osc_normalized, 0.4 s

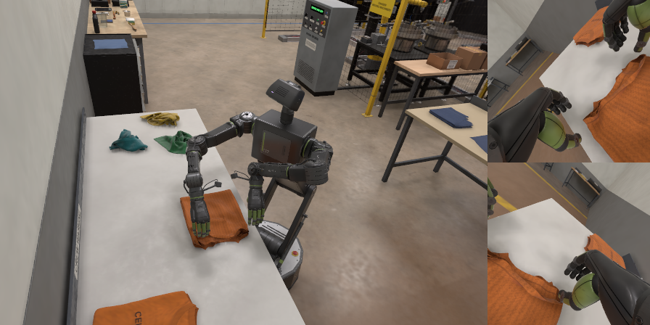R 625 -18 921, 3 5 -100, 57 82 6, 32, tips 15 23 125, 21 70 126, 4 70 125, -12 71 122, -27 72 109. L 436 98 926, 4 3 -100, -80 -60 -5, 54, tips 14 -13 125, 21 -81 126, 4 -81 125, -12 -82 121, -28 -84 109. Base. Camera 1386 632 2001, -69 -44 -58, -58 81 8

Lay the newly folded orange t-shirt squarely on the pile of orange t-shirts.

[0.078, -0.178, 0.046, 0.000, 0.000, 0.000, -0.18, 0.000, -0.051, 0.000, 0.000, 0.054, 0.001, 0.000, 0.054, 0.001, 0.000, 0.056, 0.001, -0.001, 0.053, -0.003, 0.096, -0.114, 0.004, 0.000, 0.000, 0.000, -0.16, 0.006, 0.007, 0.000, 0.000, -0.007, 0.000, 0.000, 0.000, 0.000, 0.000, 0.000, 0.000, 0.000, 0.000, 0.000, 0.000, 0.000, 0.000]
